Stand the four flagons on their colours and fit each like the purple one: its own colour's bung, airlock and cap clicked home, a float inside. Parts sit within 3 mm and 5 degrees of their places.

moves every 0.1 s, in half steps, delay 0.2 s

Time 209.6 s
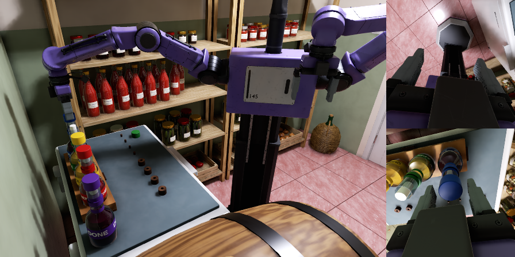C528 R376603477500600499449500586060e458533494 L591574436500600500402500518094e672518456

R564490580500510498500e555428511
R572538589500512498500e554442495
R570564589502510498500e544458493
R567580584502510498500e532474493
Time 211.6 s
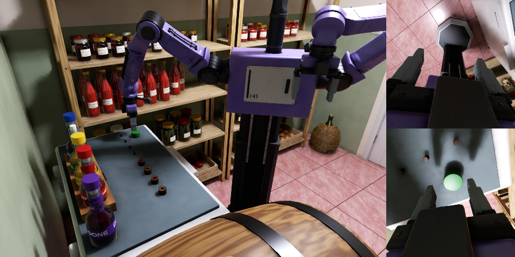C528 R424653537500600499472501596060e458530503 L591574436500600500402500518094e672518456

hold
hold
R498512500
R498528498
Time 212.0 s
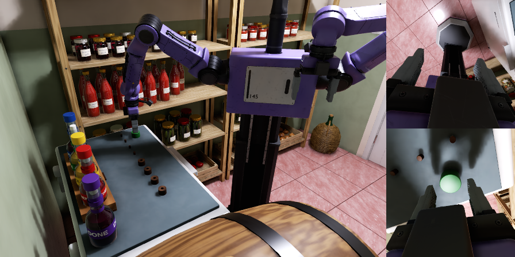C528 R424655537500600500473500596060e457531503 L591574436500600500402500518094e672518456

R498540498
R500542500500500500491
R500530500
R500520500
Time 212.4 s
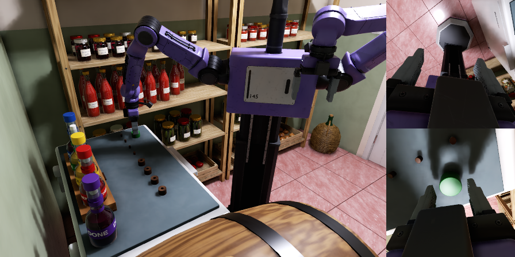C528 R424660537500600500473500596052e455534505 L591574436500600500402500518094e672518456

hold
hold
hold
R500500500502500500469
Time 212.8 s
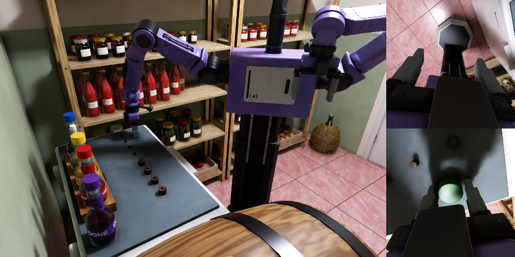C528 R424663537500600499473501596051e454536506 L591574436500600500402500518094e672518456

hold
hold
hold
R502496500
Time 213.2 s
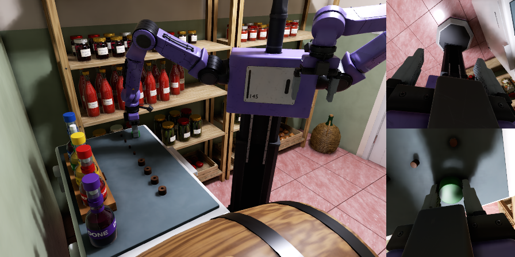C528 R424663537500600500473500596042e454536506 L591574436500600500402500518094e672518456

R500476498
R497450493
R488422472500498500500
R478406448500494500500
R467404419498492500500
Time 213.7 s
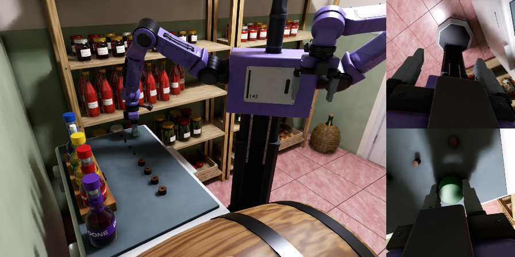C528 R423656536500600500472500596042e457531503 L591574436500600500402500518094e672518456

R459410404498490500500e553466426
R455416395498490500500
R455420395500490500500
R455420393500490500500
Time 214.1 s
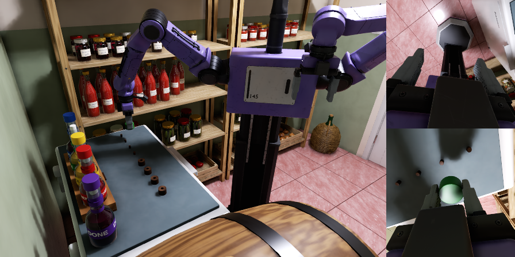C528 R417640521500600500467500595042e466525490 L591574436500600500402500518094e672518456

R455420395500490500500
R455420393498490500500
R455420395500490500500
R453420393500490500500e523500471
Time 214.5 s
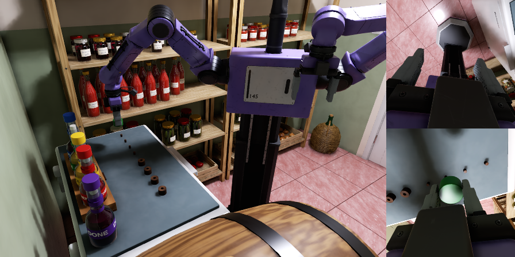C528 R410627504500600500462500593042e474522482 L591574436500600500402500518094e672518456

R453420395500490500500e516504474
R453420393498490500500e507508481
R455420393498490500500
R455422393498490500500
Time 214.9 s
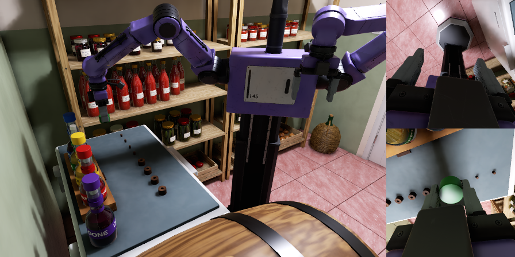C528 R403615488500600501457499591042e477522478 L591574436500600500402500518094e672518456

R453428393500490500500
R450448388500490500500
R452472389500490500500
R462510415
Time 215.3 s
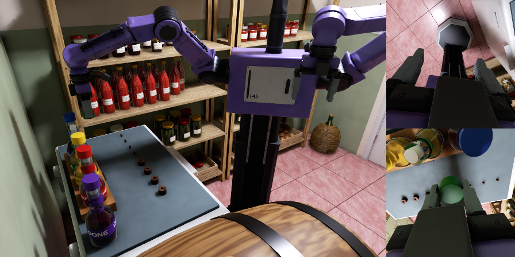C528 R394601467500600500451500587042e474525477 L591574436500600500402500518094e672518456

R476538447498496502500e475544482
R489544478498498502500
R497530493
R502514500
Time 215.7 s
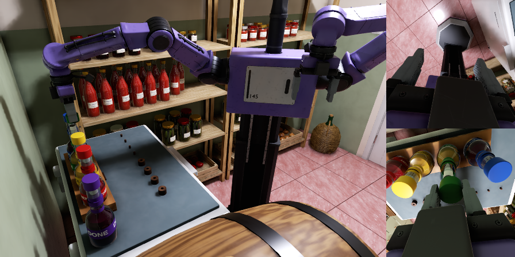C528 R389603456500600501449500586042e469533474 L591574436500600500402500518094e672518456

R502508502
hold
hold
hold
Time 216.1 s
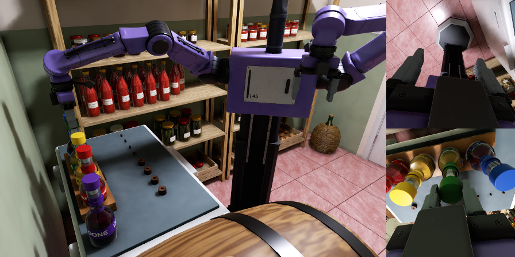C528 R389606456500600500449500586042e469534474 L591574436500600500402500518094e672518456

hold
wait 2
R502500500
R502502498
R500504498
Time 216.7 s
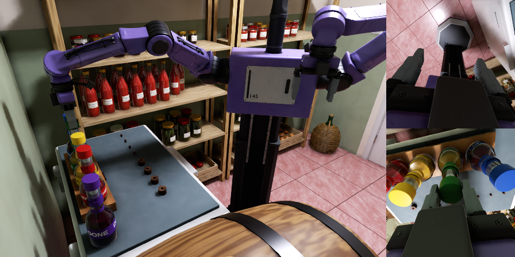C528 R389607456500600500449500586042e469534474 L591574436500600500402500518094e672518456

R500506498
R500510500
R500512500
R500510502
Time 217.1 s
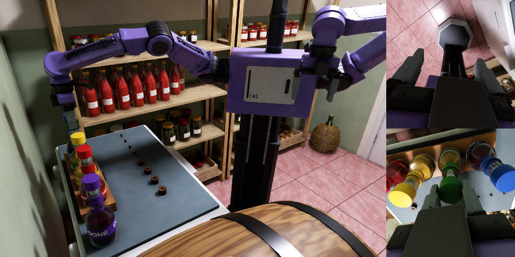C528 R389608456500600500449500586042e469534473 L591574436500600500402500518094e672518456

hold
hold
hold
hold
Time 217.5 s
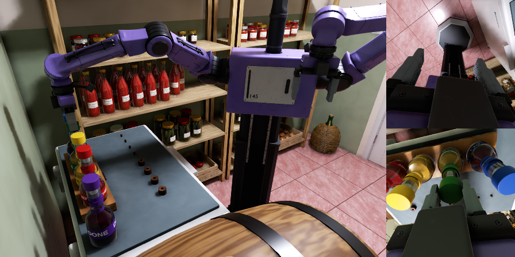C528 R389609456500600500449500586042e469535473 L591574436500600500402500518094e672518456

hold
R500510500
R500520500
R502530500
R500536500
R500536500
hold
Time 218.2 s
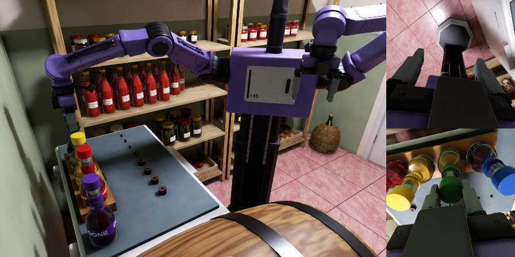C528 R389610456498600499448500586042e468535473 L592574436500600500402500518094e672518456

hold
R498514500
R498498500
R498494500
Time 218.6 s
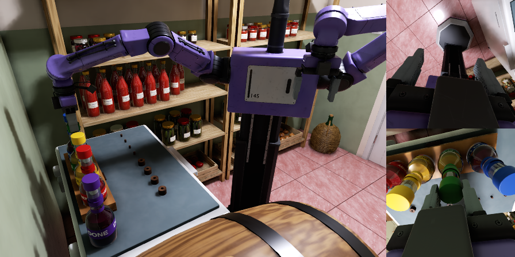C528 R389610456498600499448500586042e468535473 L592574437500600500402500518094e672518456

R500492500
hold
hold
hold
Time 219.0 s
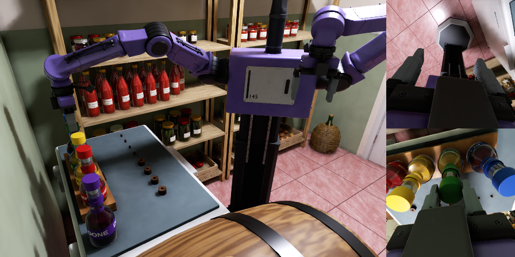C528 R388610456500600500449500586042e468535474 L590574436500600500402500518094e672518456

hold
hold
R502494500500500500517
hold
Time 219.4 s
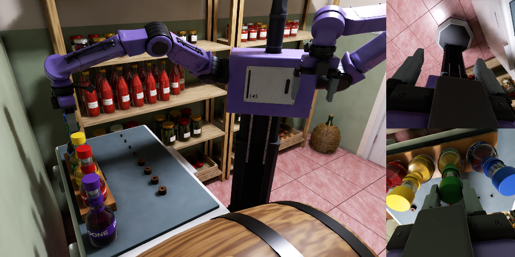C528 R388610456500600500449500586042e468535474 L590574436500600500402500518094e672518456

hold
hold
R500490500
R500466500
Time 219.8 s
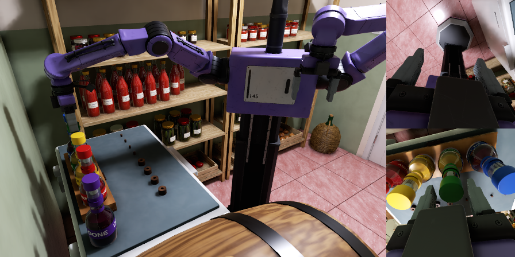C528 R389609456500600500449500586059e468535474 L591574436500600500402500518094e672518456

R515440509500500500508
R543424521e548442504
R577430537500500500511e579424499
R604448546
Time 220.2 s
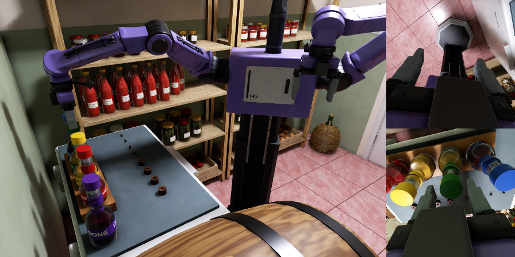C528 R389603456500600500449500586067e471530475 L590574436500600500402500518094e672518456

R621470555500500500511
R628482558
R618488556500500498505
R600490547e590462507
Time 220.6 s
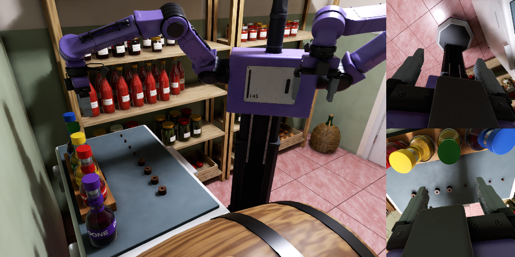C528 R406594463499600499449500586089e489516475 L591574436500600500402500518094e672518456

R569494534
hold
hold
R502502500
